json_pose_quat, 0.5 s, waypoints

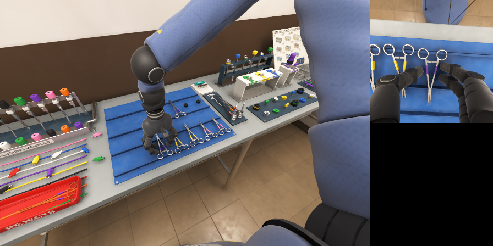R 533 -20 25, 0 0 -100, -20 98 0, 37, tips 0 -31 177, 15 29 178, -15 29 178. Base. Head -14 44. Camera 136 -24 538, 69 -17 -70, -24 -97 0
{"arm": {"position": [0.533, -0.020, 0.025], "rotation": [0.002, -0.103, 0.995, 0.000], "gripper": 0.037, "thumb": [0.000, -0.031, 0.177], "index": [0.015, 0.029, 0.178], "middle": [-0.015, 0.029, 0.178]}, "base": [0.000, 0.000, 0.000], "head": [-0.246, 0.770]}

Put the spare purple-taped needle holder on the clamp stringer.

{"arm": {"rotation": [0.003, -0.103, 0.995, 0.000], "gripper": 0.027, "thumb": [0.000, -0.026, 0.177], "index": [0.015, 0.024, 0.178], "middle": [-0.015, 0.023, 0.178]}, "head": [-0.244, 0.771]}
